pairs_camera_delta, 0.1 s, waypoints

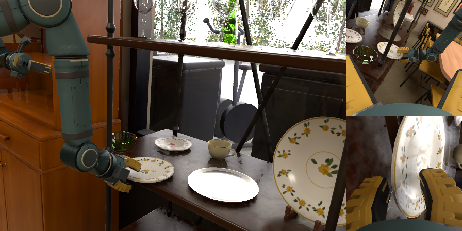R -124 173 857, 50 41 77, 41 -89 21, 38. L -474 -170 1045, 88 24 -40, -39 -8 -92, 87. Camera 412, 7 -96 -26

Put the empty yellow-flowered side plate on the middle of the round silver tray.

R: position x=+5 y=-1 z=+5 rotation rx=-0.3 ry=+0.1 rz=+0.8 grip=-1 | L: grip=+1
